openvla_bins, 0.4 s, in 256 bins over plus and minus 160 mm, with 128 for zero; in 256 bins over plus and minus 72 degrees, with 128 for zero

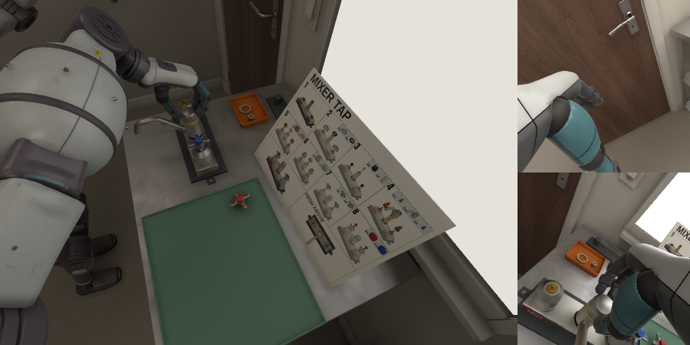R -193 -168 648, -2 51 86, 91 -35 23, 35, tips 17 30 153, 35 85 155, 9 87 155. L -444 -639 864, -2 52 85, -91 34 -23, 119, tips 22 14 152, 30 -130 154, 6 -130 154. Base. Camera 618, 2 -52 -85

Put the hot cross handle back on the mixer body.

129 116 109 128 128 128 97 130 124 128 127 132 128 128 130 128 128 128 128 128 128 128 255 128 128 128 128 128 128 128 128 128 128 128 128
